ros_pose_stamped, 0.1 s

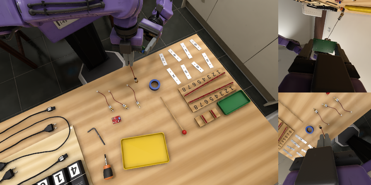R 519 50 193, 15 -14 -98, -68 -74 0, 5. L 470 124 168, 37 -93 0, 93 37 0, 74. Camera 770 -75 634, -28 17 -95, 59 80 -3
right_pose: {position: {x: 0.5195, y: 0.0497, z: 0.1928}, orientation: {x: 0.927, y: -0.361, z: 0.098, w: 0.039}}
right_gripper: {position: 0.0048}
left_pose: {position: {x: 0.4702, y: 0.1243, z: 0.1685}, orientation: {x: 0.398, y: 0.585, z: -0.396, w: 0.585}}
left_gripper: {position: 0.0738}

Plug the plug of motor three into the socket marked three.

right_pose: {position: {x: 0.5022, y: 0.0459, z: 0.1977}, orientation: {x: 0.861, y: -0.498, z: 0.090, w: 0.054}}
right_gripper: {position: 0.0000}
left_pose: {position: {x: 0.4779, y: 0.1025, z: 0.1679}, orientation: {x: 0.396, y: 0.585, z: -0.395, w: 0.587}}
left_gripper: {position: 0.0639}
